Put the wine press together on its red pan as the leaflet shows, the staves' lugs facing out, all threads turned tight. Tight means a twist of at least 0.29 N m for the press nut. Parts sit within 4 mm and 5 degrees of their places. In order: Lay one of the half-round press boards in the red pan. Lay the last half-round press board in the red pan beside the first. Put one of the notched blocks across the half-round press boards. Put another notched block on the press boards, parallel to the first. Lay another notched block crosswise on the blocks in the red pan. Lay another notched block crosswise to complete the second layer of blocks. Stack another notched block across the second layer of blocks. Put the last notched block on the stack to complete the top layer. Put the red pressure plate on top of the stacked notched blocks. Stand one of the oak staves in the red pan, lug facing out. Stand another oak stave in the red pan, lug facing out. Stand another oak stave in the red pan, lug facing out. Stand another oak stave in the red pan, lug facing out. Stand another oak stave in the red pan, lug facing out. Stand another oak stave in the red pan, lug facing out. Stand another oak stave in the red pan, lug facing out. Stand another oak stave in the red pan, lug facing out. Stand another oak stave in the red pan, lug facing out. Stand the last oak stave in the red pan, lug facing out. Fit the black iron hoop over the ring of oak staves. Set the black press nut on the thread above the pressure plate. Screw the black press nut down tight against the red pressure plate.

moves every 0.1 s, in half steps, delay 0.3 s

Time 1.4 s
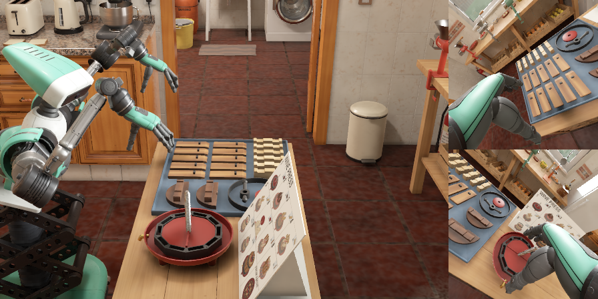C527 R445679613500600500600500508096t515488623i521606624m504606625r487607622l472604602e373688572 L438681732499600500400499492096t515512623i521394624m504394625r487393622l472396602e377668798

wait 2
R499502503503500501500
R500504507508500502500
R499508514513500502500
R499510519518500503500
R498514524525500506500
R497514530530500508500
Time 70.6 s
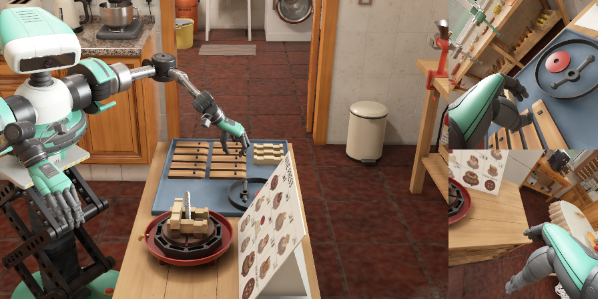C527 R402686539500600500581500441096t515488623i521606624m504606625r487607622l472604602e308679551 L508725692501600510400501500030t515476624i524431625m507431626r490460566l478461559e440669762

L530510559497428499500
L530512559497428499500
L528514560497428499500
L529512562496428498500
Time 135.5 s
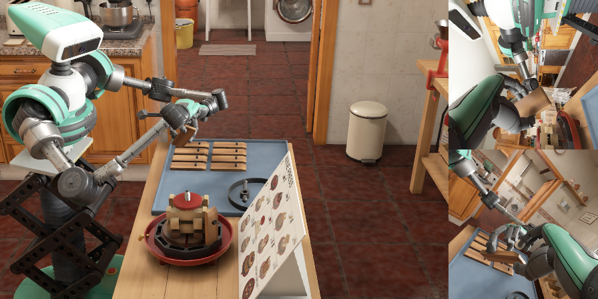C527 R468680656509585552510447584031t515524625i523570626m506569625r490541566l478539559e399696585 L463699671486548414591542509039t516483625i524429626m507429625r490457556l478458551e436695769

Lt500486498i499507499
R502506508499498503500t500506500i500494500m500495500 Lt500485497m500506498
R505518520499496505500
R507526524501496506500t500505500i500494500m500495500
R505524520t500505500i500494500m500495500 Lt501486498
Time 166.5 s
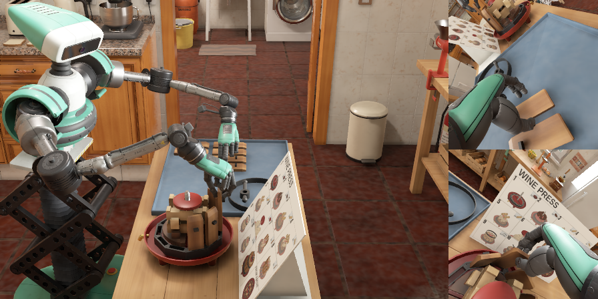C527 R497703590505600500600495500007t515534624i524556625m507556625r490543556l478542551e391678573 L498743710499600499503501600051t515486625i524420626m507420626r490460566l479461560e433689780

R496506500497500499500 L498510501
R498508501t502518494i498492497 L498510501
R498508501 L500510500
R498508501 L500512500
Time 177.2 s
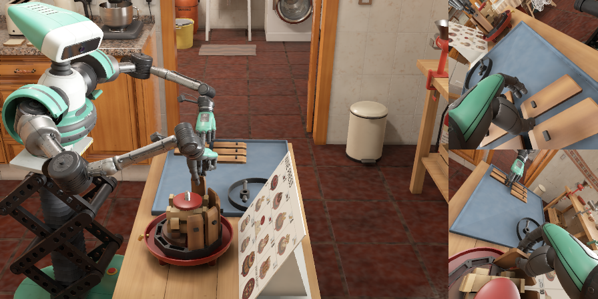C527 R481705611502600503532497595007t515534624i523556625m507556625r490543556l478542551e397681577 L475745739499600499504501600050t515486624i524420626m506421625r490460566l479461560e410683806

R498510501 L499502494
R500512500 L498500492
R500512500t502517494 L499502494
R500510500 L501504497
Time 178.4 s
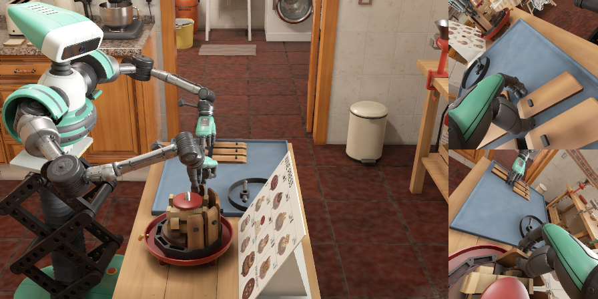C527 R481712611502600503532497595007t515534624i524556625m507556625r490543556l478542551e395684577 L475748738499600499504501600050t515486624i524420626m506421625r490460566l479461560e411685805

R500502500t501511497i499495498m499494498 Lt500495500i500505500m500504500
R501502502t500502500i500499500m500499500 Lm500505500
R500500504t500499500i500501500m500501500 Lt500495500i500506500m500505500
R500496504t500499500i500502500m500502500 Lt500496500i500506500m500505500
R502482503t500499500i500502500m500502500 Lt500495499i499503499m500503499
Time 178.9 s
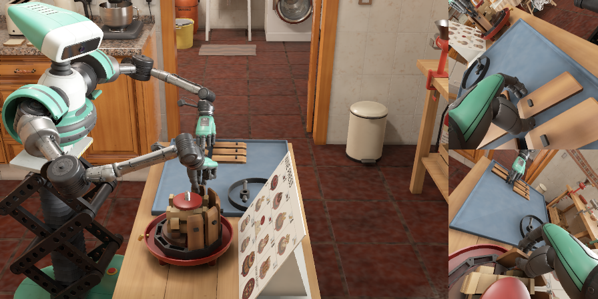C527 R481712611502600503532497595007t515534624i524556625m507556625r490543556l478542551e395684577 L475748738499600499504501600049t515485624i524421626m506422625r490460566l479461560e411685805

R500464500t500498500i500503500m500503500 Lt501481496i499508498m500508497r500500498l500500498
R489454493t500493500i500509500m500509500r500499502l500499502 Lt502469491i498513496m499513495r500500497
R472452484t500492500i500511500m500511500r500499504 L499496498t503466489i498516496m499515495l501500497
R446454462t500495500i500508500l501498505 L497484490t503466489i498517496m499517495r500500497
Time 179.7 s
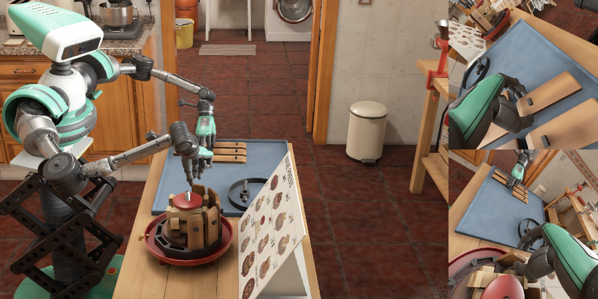C527 R476702608502600502532497595029t515525624i524569626m507569626r490542559l478541554e392681574 L475747738499600499504501600038t515480624i523427625m506426625r491460562l479460557e411684805

R390466423r500500502 L460452380496514465500t502473493i499514497m500513496r500499497l500500498e520500486
R389468421l500500502 L457454375493518456500t502475493i499513497l500499498e524502481
R391468420 L457456375490520448500t502477494i499512497m499512496l500499498e525508479
R397470426 L455460376487522445500t502478495i499511498m499511497r499499499
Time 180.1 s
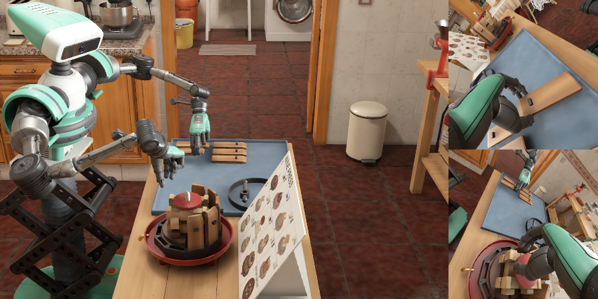C527 R456694592502600502533497594030t515524624i524569626m506569626r490540565l479539558e373676565 L471739722508600498507501600038t515480624i524427625m506427625r490460559l479460554e412684804

R409474435 L457462375485524446500r499499499l500499499
R432482452 L457466375484524445500m500511497
R455488466 L461466374482522446500
R478494483 L464468375479522448500t501476494i499512497r500498499
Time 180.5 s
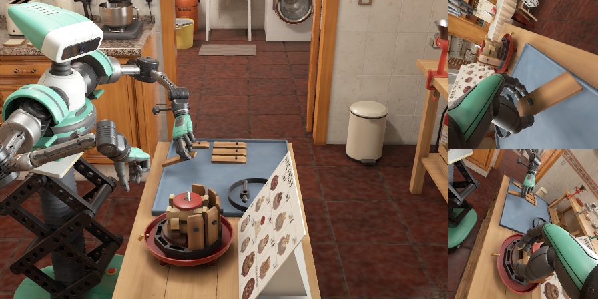C527 R434687576502600502533497594030t515524624i524569626m506569626r490540566l479539560e351667562 L465729696541591490521501598038t515480624i524427625m506427625r490459557l478459552e418686799

L466470374477522449500
L467472376476522447500t502475493m500512496
L468474375474522448500
L470476374471522450500
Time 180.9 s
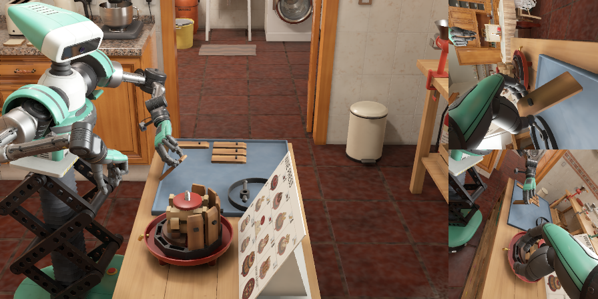C527 R424684568502600503533497594030t515524624i524569626m506569626r490540566l479539560e342661563 L458721669569567472537501593039t515481624i524427625m506427625r490458556l478459551e426695787

L476476372470522453500t502474493i498512497m499513496
L480478370474518460500
L485482372478514466500
L493486386484510477500
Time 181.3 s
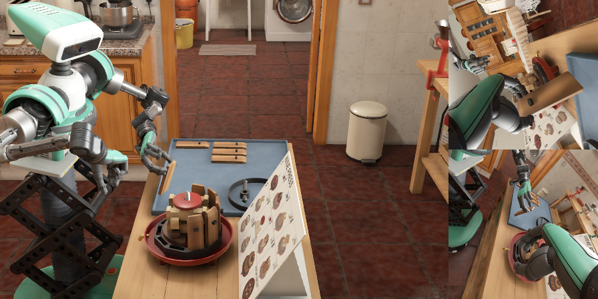C527 R424684568501600503533497595030t515524624i524569626m506569626r490540566l479539560e343661563 L453714642581532451551501586038t515480624i524428625m507427625r490457556l478458551e428709768

L503492406492506486500
L511498436496504493500
L514504461
L513506483
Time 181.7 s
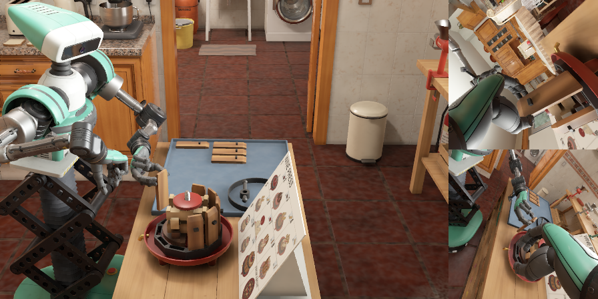C527 R424684568501600503533497595030t515524624i524569626m506569626r490540566l479539560e343661563 L450708615580504440560500580038t515480624i524427625m506427625r490457556l478458551e426717746

hold
hold
hold
hold
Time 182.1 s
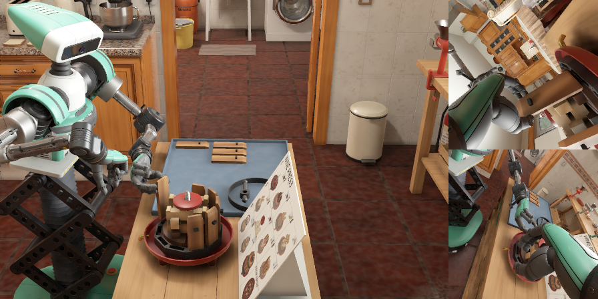C527 R424684568501600503533497595030t515524624i524569626m506569626r490540566l479539560e343661563 L452707605579500438562500579038t515480624i524427625m506427625r490457556l478458551e426716737

hold
L501502502
hold
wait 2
L502500499
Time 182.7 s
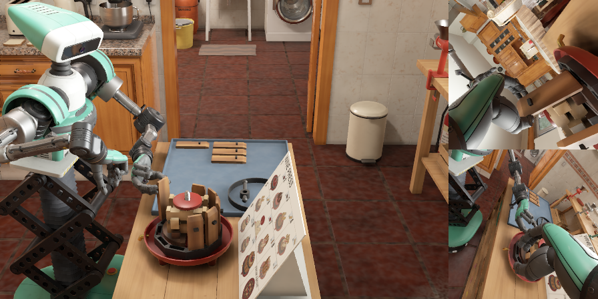C527 R424684568501600503533497595030t515524624i524569626m506569626r490540566l479539560e343661563 L452708605579501438562500579038t515480624i524427625m506427625r490457556l478458551e427716737

L505502497498500501500
L507502496495500503500
L507502496495500503500
L505504497497502502500
L502508499
L500512500
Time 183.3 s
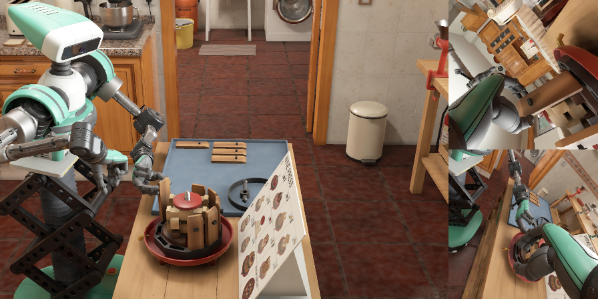C527 R424684568501600503533497595030t515524624i524569626m506569626r490540566l479539560e343661563 L454708605579500438562501579038t515480624i524427625m506427625r490457556l478458551e426717736

L500512500
L500510500
L500510500
L500510500
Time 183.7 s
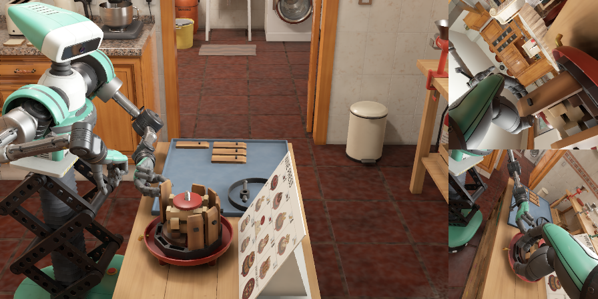C527 R424684568501600503533497595030t515524624i524569626m506569626r490540566l479539560e343661563 L454710605578500438562503578038t515480624i524427625m506427625r490457556l478458551e425718736

L500512500
L500512500
L500512500
L498510501
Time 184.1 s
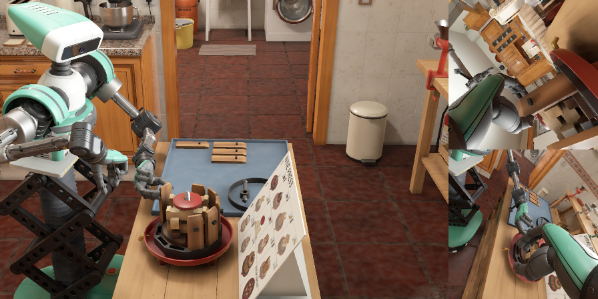C527 R424684568501600503533497595030t515524624i524569626m506569626r490540566l479539560e343661563 L454712604578500438562503578038t515480624i524427625m506427625r490457556l478458551e423719736

L498512501
L500512500
L500512500
hold
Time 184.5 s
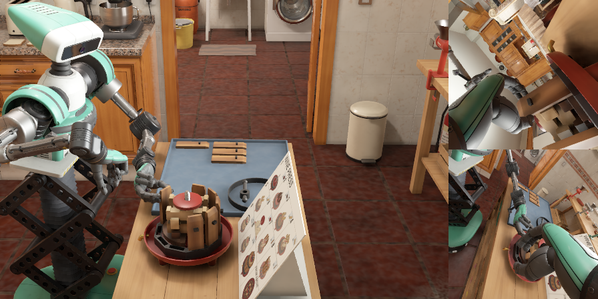C527 R424684568501600503533497595030t515524624i524569626m506569626r490540566l479539560e343661563 L454715604578500438562503578038t515480624i524427625m506427625r490457556l478458551e422721736

hold
L500498500
hold
L500500500
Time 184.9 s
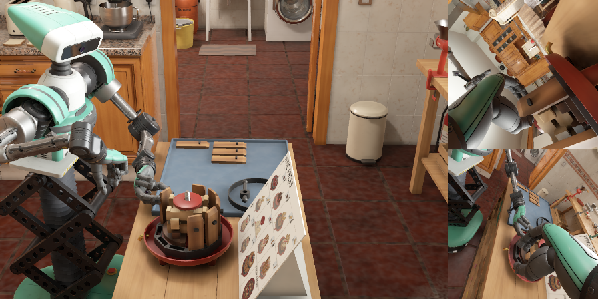C527 R424684569501600503533497595030t515524624i524569626m506569626r490540566l479539560e343661563 L454716604578499438562503578038t514480624i523427625m506427625r490457556l478458551e421722736

hold
hold
hold
L501500502t501486497i500507499m500507498
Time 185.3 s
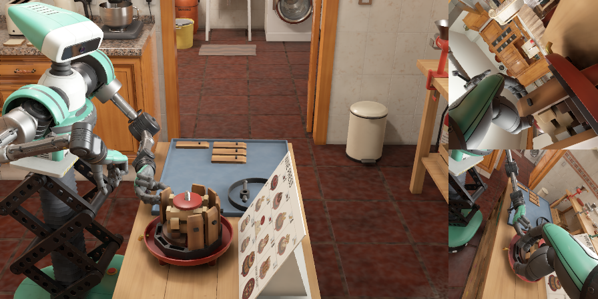C527 R424684568501600503533497595030t515524624i524569626m506569626r490540566l479539560e343661563 L454716604578500438562503578038t515480624i524427625m506427625r490457556l478458551e421722736

L499500503t501500500i500501500m500501500
Lt500501500i500499500m500499500
L499500503t500501500i500498500m500498500
L498498504t500501500i500498500m500498500
L495496503t500502500i500498500m500498500
L487494510t500504500i500496500m500496500r500502504l500501501
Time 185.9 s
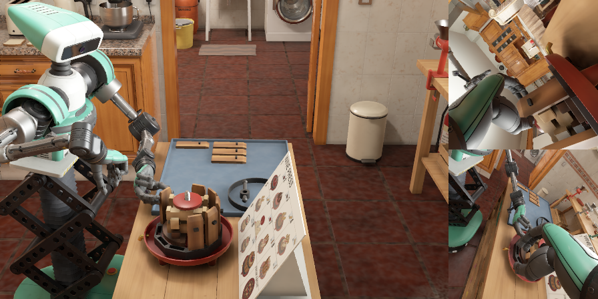C527 R424684568501600503533497595030t515524624i524569626m506569626r490540566l479539560e343661563 L454716605578500438562503578042t515483624i524426625m506425625r490457556l478458551e421722736

L482492520t500503500m500497500l501502505
L489496544501498502500r500502507l500501504
L504502567503498505500l500501503
L524508593510494513500r500500503l500500502
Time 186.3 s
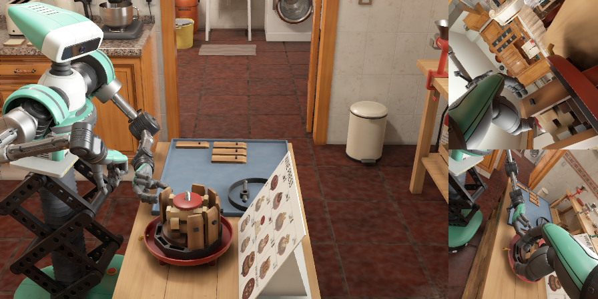C527 R424685568501600503533497595030t515524624i524569626m506569626r490540566l479539560e343661563 L452716606578500438562503578048t515485624i524422625m506421625r490458558l478459552e421722737

L538510608514490520500r500500502
L547512616523486531500r500500502l501500502
L552514616528482539500r500500502
L553514615530480547500l500500502
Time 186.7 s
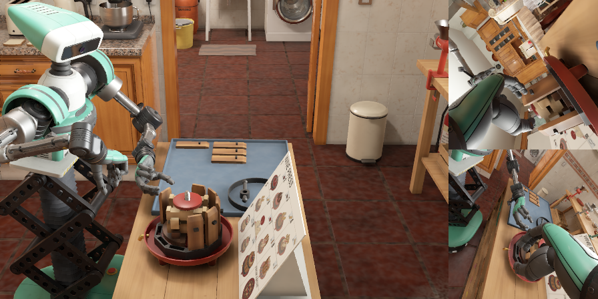C527 R424684568501600503533497595030t515524624i524569626m506569626r490540566l479539560e343661563 L454717621580508440560504580050t515486624i524421625m506421625r490459563l478460556e422721750

L553516615529480550500
L555516614529478553500l500500501
L559516614527478554500
L561516613525478555500
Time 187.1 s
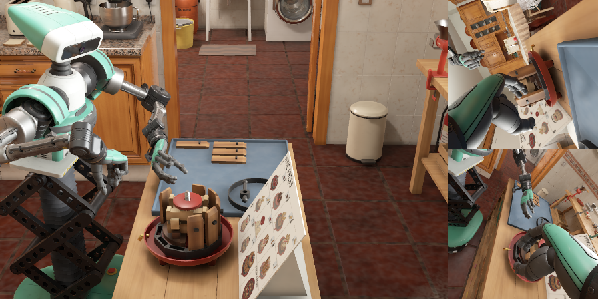C527 R424684568501600503533497595030t515524624i524569626m506569626r490540566l479539560e343661563 L463721646579540454549504587051t515486624i524421625m506421625r490459566l478461559e429706770

L562518614523478556500
L562518614522478557500
L564520613520478558500
L564522613517478557500
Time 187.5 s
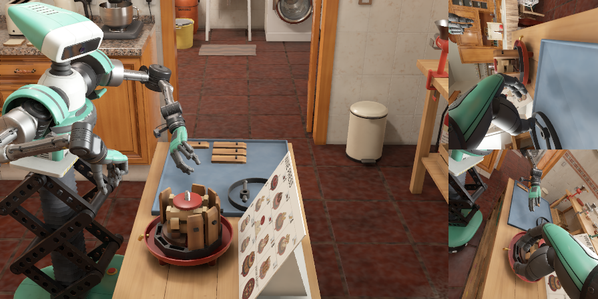C527 R424684568501600503533497595030t515524624i524569626m506569626r490540566l479539560e343661563 L473726670563574475533504594051t515486624i524421625m506421625r490459566l478461559e431688784

L564524613514480556500
L564528613510482552500
L563530611508484546500
L556532604506486534500
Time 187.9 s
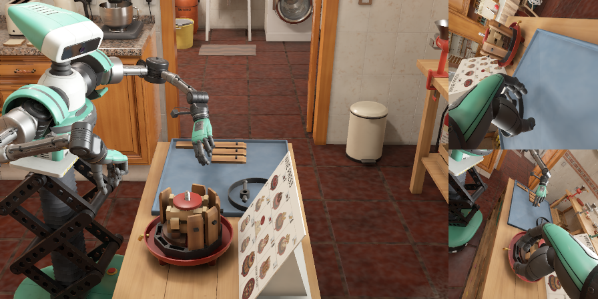C527 R424684568501600503533497595030t515524624i524569626m506569626r490540566l479539560e343661563 L484732695530595492517502598051t515486624i524421625m506421625r490459566l478461559e429682789

L546530591505492520500
L531528565503496510500
L519524540502498503500
L510514517
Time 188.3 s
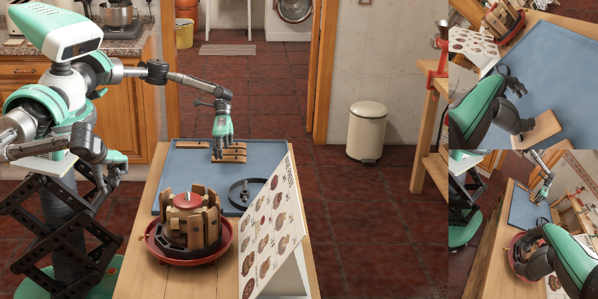C527 R424684568501600503533497595030t515524624i524569626m506569626r490540566l479539560e343661563 L495738718502600498506502600051t515486624i524421625m506421625r490459566l478461559e429683788

L504504507
hold
hold
L500500500
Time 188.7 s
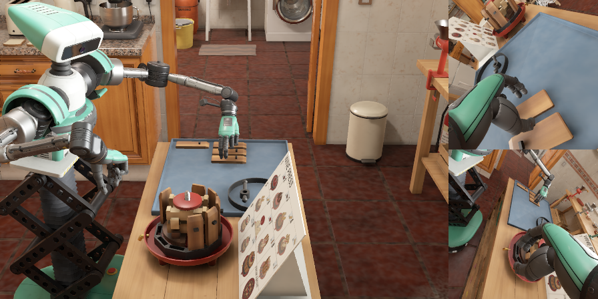C527 R424684568501600503533497595030t515524624i524569626m506569626r490540566l479539560e343661563 L498742725499600498505502600051t515486624i524421625m506421625r490459566l478461559e430685787

hold
L501504497
L500508496
L499510494
L499510494
L498510497
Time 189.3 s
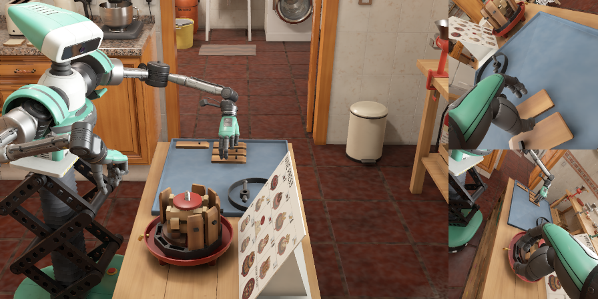C527 R424684568501600503533497595030t515524624i524569626m506569626r490540566l479539560e343661563 L498743725499600499505501600051t515486624i524421625m506421625r490459566l478461559e430685787

L499512498
L500512500
L501508497
L500504493
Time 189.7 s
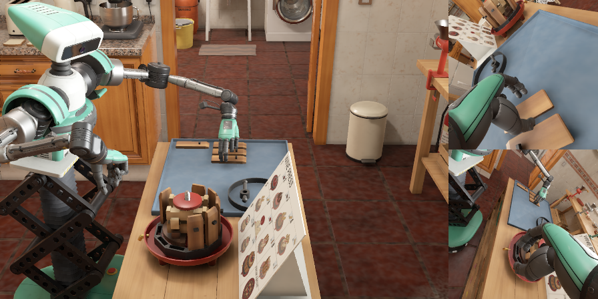C527 R424684568501600503533497595030t515524624i524569626m506569626r490540566l479539560e343661563 L498745724499600499505501600051t515486624i524421625m506421625r490459566l478461559e430686786

L499504491e504494495
L500508496
L500508500
L498508501
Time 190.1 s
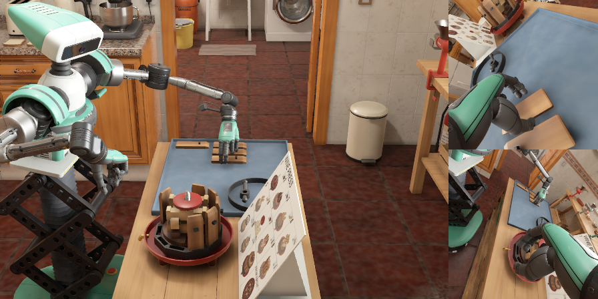C527 R424684568501600503533497595030t515524624i524569626m506569626r490540566l479539560e343661563 L498747723499600499505501600051t515486624i524421625m506421625r490459566l478461559e430687785

hold
hold
R503494505 Lt500495500i500505500m500505500
R504490511
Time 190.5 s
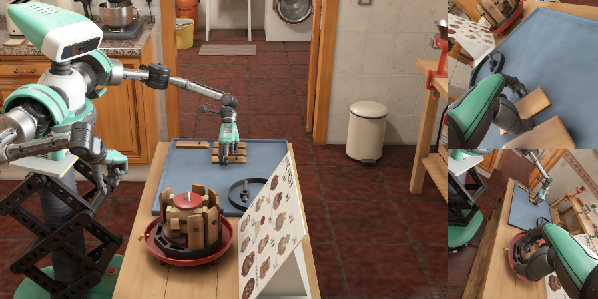C527 R424684568501600503533497595030t515524624i524569626m506569626r490540566l479539560e343661563 L498749723499600499505501600051t515486624i524421625m506421625r490459566l478461559e431687785

R510490522 Lt500495500i500505500m500505500
R515494533502498499500 Lt500496500i500504500m500504500
R521498543505496497500 Lt500495499m500503499
R526500552509496495500 Lt501482496i499509498m500508497r500500498l501500498
R531504561512492493500 Lt503470492i498514496m499513495r500500497
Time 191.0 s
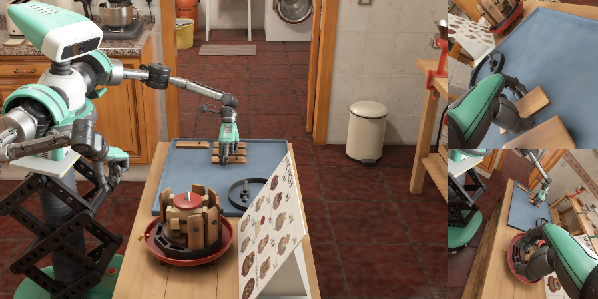C527 R425683571501600503533497595030t515524624i524569626m506569626r490540566l479539560e344661563 L498749723499600499505501600043t515483624i524425626m506425625r490459566l478461559e431687785

R532506567515490489500 L500498500t503470492i498515496m499513495l501500497
R533508569518488487500 L496486498m500514496r500500497
R533508569521488488500 L491470489500502500500t502473493m500513496r500500497l500500498
R533510569521486488500 L477456472500512493500t502474494i499513498m500512497l500500498
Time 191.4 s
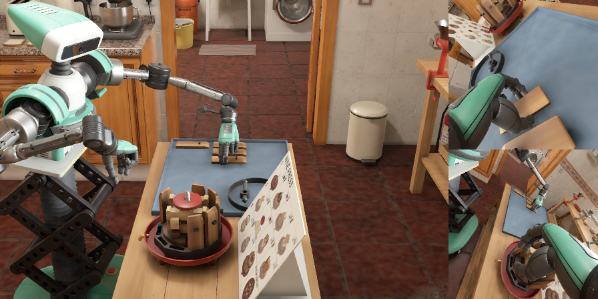C527 R430683582504600508529491595030t515524624i524569626m506569626r490540566l479539560e347663563 L498749723499600499505501600039t515481624i524427625m506427625r490459564l479461558e431687785

R532512567521486488500 L462452455501526486500t502477495i499512498m499511497r500500497l500499498
R532514567522486490500 L454452446500542477500t502479495i499511498m500509497l500499498
R532514567522486490500 L452456445497552471500t502483497i499509498m500508498r500499497l500499498
R533514569522486490500 L452460445495558468500t501485497i499508498m500507498l500499498
